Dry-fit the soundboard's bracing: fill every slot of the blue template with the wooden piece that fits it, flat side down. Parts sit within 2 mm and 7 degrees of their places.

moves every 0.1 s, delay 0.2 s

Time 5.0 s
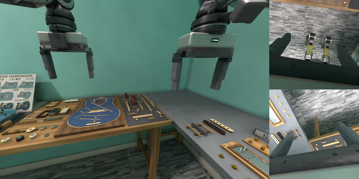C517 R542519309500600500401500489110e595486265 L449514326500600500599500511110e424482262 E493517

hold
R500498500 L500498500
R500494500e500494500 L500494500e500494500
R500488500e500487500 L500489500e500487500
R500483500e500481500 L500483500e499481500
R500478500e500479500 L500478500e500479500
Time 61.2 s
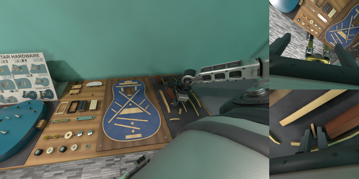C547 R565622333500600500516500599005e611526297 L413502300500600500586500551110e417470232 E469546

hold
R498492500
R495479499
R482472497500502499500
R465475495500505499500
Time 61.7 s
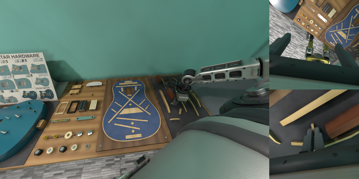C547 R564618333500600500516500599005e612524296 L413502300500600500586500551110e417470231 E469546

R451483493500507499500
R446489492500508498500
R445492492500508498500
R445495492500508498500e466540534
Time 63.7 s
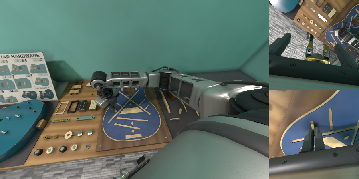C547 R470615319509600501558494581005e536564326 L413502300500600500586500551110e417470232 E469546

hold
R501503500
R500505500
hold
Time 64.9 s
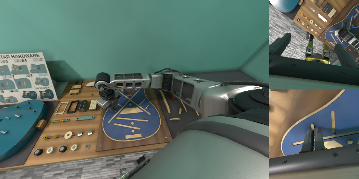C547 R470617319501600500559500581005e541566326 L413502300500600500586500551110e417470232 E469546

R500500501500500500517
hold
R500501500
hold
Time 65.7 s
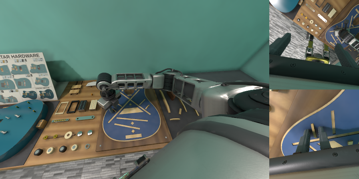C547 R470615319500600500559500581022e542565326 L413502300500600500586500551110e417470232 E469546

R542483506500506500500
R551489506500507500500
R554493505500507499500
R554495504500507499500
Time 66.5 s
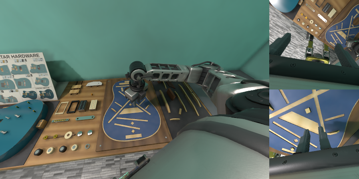C547 R512606323499600500574500567022e581555322 L413502300500600500586500551110e417470232 E469546

R554500499500507500500
R554500497500508500500
R554501496500508499500
R554502495500507499500
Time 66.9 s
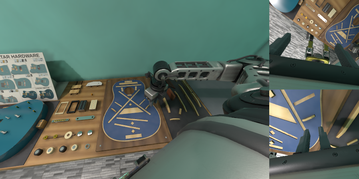C547 R532606322499600500580500560022e602541309 L413502300500600500586500551110e417470232 E469546

R554503494499507500500
R554503493500508500500
R554503491500508500500
R553504490500508500500e506461463
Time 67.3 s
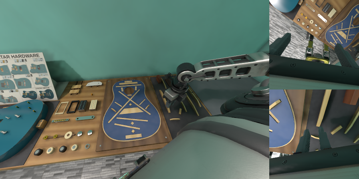C547 R557607319500600500587500549022e613519292 L413502300500600500586500551110e417470232 E469546

R553505489500508500500e502468466
R553506488500508500500
R552507487500507499500
R551509486500507499500
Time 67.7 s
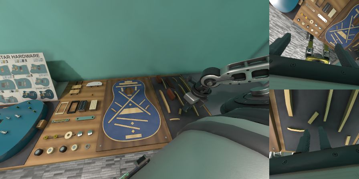C547 R577609314499600500592501540022e614504277 L413502300500600500586500551110e416470232 E469546

R550511485500507500500
R546513486500507500500
R539514488500506499500
R526515491
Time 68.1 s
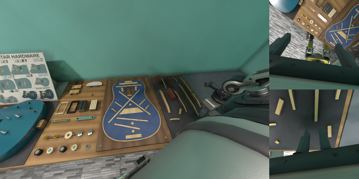C547 R598614308500600500595500530022e613498271 L413502300500600500586500551110e417470232 E469546

R515514495500502500500
R507509498e503507501
hold
hold
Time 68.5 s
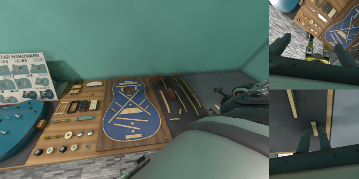C547 R606619305500600500596500526022e614501271 L413502300500600500586500551110e417470231 E469546

hold
R499504500
R499507500
R500508500
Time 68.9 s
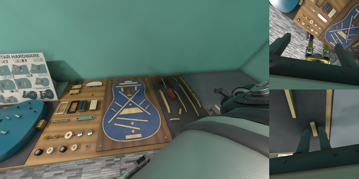C547 R606620305500600500596500526022e614501272 L413502300500600500586500551110e417470232 E469546

R500507500
hold
hold
hold
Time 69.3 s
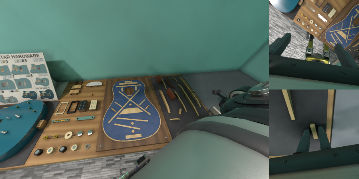C547 R606622305500600500596500526022e615503274 L413502300500600500586500551110e417470231 E469546

R500500500499500500478
hold
R500500500500500500500
hold
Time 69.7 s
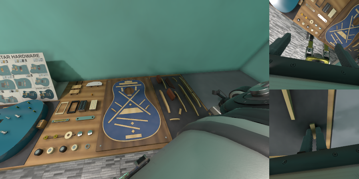C547 R606622305500600499596500526010e615503274 L413502300500600500586500551110e417470231 E469546

R498494501
R493482503
R481476508
R467479514500500499500
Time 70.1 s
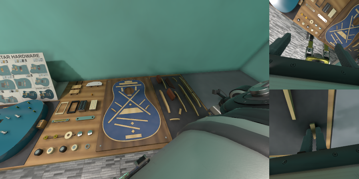C547 R605619306500600500596500526010e614501272 L413502300500600500586500551110e416470231 E469546

R456485520e500506510
R451490522499500499500e503516517
R450493522500500498500
R450495522
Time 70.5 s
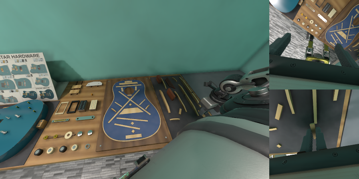C547 R588612314502600499596499526010e614502275 L413502300500600500586500551110e417470232 E469546

R450496522500501499500
R451497522
R450497522500500499500
R450498522500500499500
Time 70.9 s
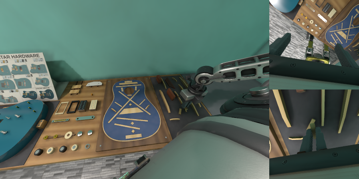C547 R564610324504600499597496526010e614515289 L413502300500600500586500551110e417470231 E469546

R450499522500500498500
R451500522
R450500522500501499500
R450500522500501499500
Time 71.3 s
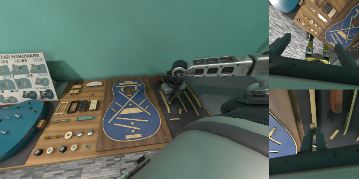C547 R546609332506600499596494526010e606536305 L413502300500600500586500551110e417470231 E469546

R450501522500500499500e456534532
R450501522500500499500
R450501522500500499500
R450502521500500499500
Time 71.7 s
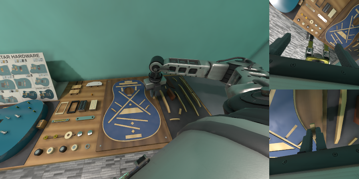C547 R522609343508600498597493525010e588551319 L413502300500600500586500551110e417470231 E469546

R450503521500500498500
R450504521
R450504522501500499500
R451505522501500499500
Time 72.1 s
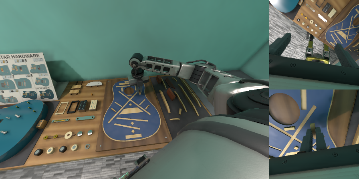C547 R501611353511599497596490525010e565558327 L413502300500600500586500551110e417470231 E469546

R454506520
R461507517500500500500
R470508514500500500500
R480509510
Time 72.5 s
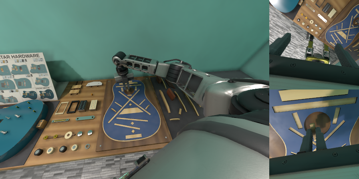C547 R484613360512599497596489524010e542558329 L413502300500600500586500551110e417470231 E469546

R489507506501500500500
R496503502
R499501501
hold
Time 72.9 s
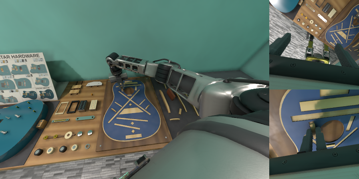C547 R478615363513599498596488524010e534558329 L413502300500600500586500551110e417470231 E469546

hold
R500502499
R500504500
R499504501500500501500
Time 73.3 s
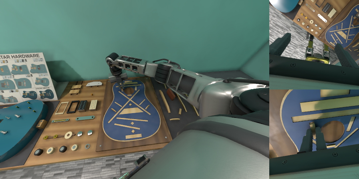C547 R478616363512599498596489524010e534558329 L413502300500600500586500551110e417470232 E469546

R498502502500500503500
R499502501501500508500
R500503501503500511500
R500503501502500508500
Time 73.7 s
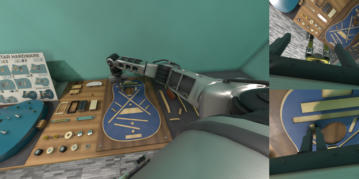C546 R478617363507600498597494524010e537559329 L413502300500600500586500551110e417470232 E469546

hold
R499500500500500501500
hold
hold
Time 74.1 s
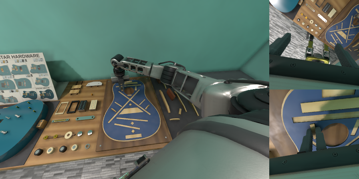C547 R478618363500600500597500524010e541560328 L413502300500600500586500551110e417470232 E469546

R500500501500500500521
hold
hold
hold
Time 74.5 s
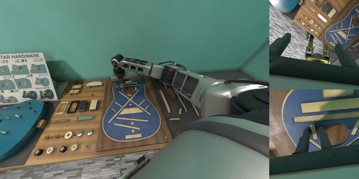C547 R478618363500600500597500524031e541560328 L413502300500600500586500551110e417470231 E469546

R501498500
R505488502501500500500
R513476505
R529474511501501500500
R543479516502501500500
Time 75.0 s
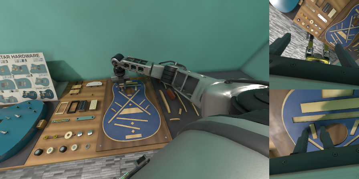C547 R480613364500600501597500524031e544558329 L413502300500600500586500551110e417470231 E469546

R551485520502501500500
R553490520502501500500
R553493520502501500500
R554496520502501500500
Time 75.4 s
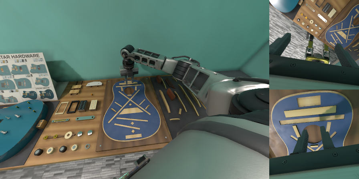C547 R498606371500600503597500523031e561554330 L413502300500600500586500551110e417470231 E469546

R554498521502501500500
R554499521503501501500
R553501521503501500500
R553503520502501500500
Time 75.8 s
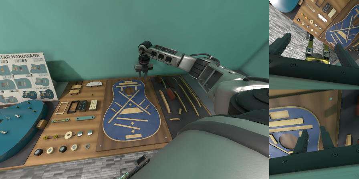C547 R520604379499600507598499522031e576551326 L413502300500600500586500551110e417470231 E469546

R549506519502501500500
R544508517502501500500
R532510512502501500500
R521510508
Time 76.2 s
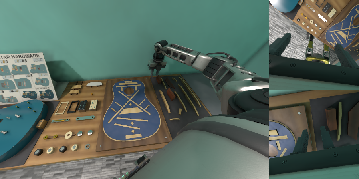C547 R544606388499599510598499520031e584549322 L413502300500600500586500551110e416470231 E469546

R510507504501500500500
hold
hold
hold
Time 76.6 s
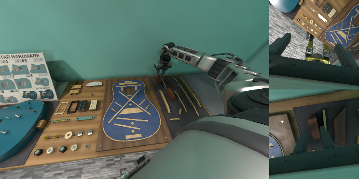C547 R550609390499599512598499520031e586549321 L413502300500600500586500551110e417470231 E469546

R500503500
R500505500
R500506500
R500506500
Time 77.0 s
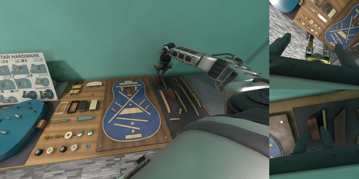C547 R550610390499599512598499520031e586549321 L413502300500600500586500551110e417470231 E469546

R500511500
R500516500
R499515500
R500511500
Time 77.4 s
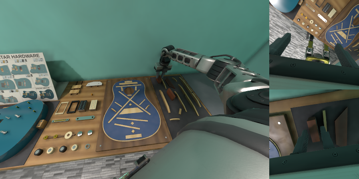C547 R550615390499599512598499520031e585551321 L413502300500600500586500551110e417470231 E469546

hold
hold
hold
R500500500500500500469
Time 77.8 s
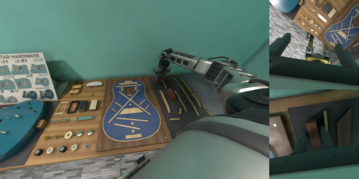C547 R550618390499599512598499520031e584552321 L413502300500600500586500551110e417470232 E469546

hold
hold
hold
R496494498500498500500
R490485496500494499500
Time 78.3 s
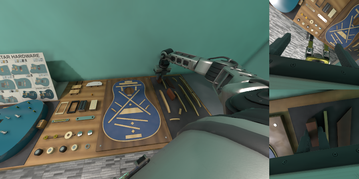C547 R550618390499599512598499520019e584552321 L413502300500600500586500551110e417470231 E469546

R484479494500489499500
R479482491499484499500
R476487491499482499500
R474491491499482499500
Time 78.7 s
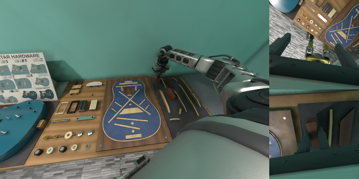C547 R544611388498599511594498534019e585550322 L413502300500600500586500551110e417470232 E469546

R474493492500482499500
R473494493500482499500
R474495494499482499500
R474496495499482500500
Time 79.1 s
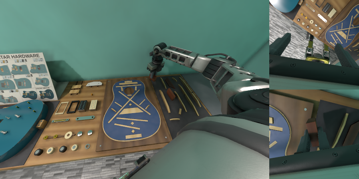C547 R531607384497599510579496561019e581550324 L413502300500600500586500551110e417470232 E469546

R474497495500482500500
R474498496500482499500
R473498497500482499500
R474499498500482500500
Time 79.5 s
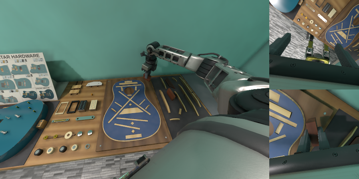C547 R522606382496600508563496578019e575551326 L413502300500600500586500551110e417470232 E469546

R474500498501482500500
R474500499501482499500
R473500500500482499500
R473501501500482500500
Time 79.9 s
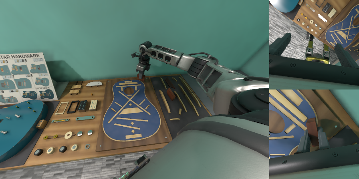C547 R510606382494600508540495592019e567552329 L413502300500600500586500551110e417470232 E469546

R473502501501482500500
R473503502501482500500
R473504503501482500500
R474506504501482500500
